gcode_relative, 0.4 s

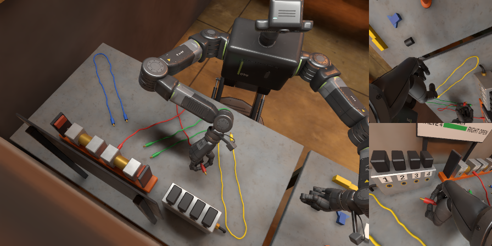R 553 -113 930, 34 25 -91, 58 -81 0, 2, tips 17 34 106, 19 58 107, 6 44 64, -10 41 58, -22 41 52. L 587 230 1022, -9 -89 -45, 10 -46 88, 15, tips 17 -26 107, 17 -68 108, 6 -43 74, -10 -40 66, -22 -39 60. Base. Camera 863 -120 1943, -43 -10 -90, -27 96 2

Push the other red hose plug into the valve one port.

T1 G91 G1 X-0.4 Y0.3 Z6.8 A0.0 B0.0 C0.0 S0.0
T1 M100 (middle) 0.0 1.0 -0.8
T1 M100 (ring) -0.9 1.6 -1.3
T1 M100 (little) -0.2 0.8 -1.3
